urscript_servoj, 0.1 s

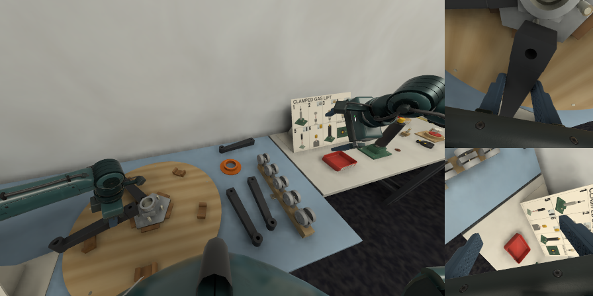R joints 126 78 -120 113 -104 61 -52, 512 -384 308, 62 0 -78, 78 0 62, 110. L joints 62 65 -83 116 63 -98 -4, 357 354 87, -10 34 -93, -84 -53 -11, 36. Torso joints 421. Base. Camera 114 -3 579, 77 -3 -64, -4 -100 0
servoj([2.1950, 1.3697, -2.0861, 1.9686, -1.8193, 1.0601, -0.9021]) # right
rq_move(0) # right
servoj([1.0789, 1.1356, -1.4527, 2.0226, 1.1031, -1.7043, -0.0706]) # left
rq_move(171) # left
set_torso([0.421])
set_base([0.000, 0.000, 0.0000])

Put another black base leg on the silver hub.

servoj([1.0778, 1.1214, -1.4581, 2.0222, 1.0849, -1.7155, -0.0493]) # left
rq_move(190) # left
set_base([0.000, 0.000, -0.0001])
